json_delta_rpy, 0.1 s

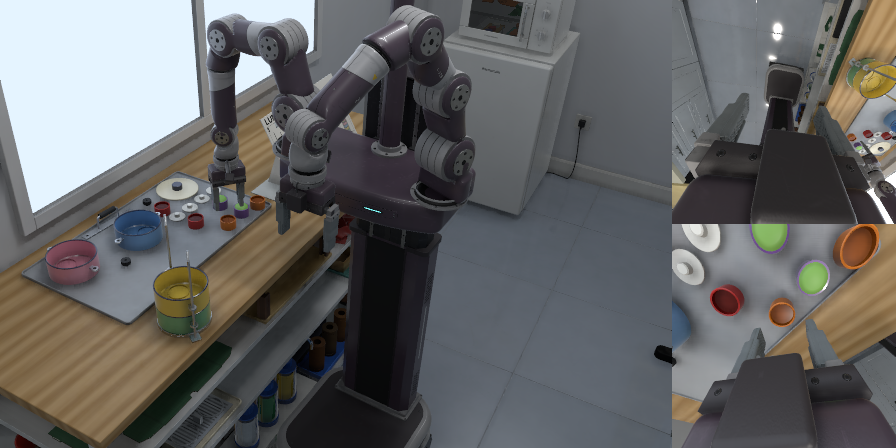R 45 -435 90, 0 0 -100, -81 58 0, 60. L 409 57 387, 0 0 -100, 0 -100 0, 94. Base. Camera 1352 652 1174, -72 -41 -56, -51 86 4

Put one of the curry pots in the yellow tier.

{}
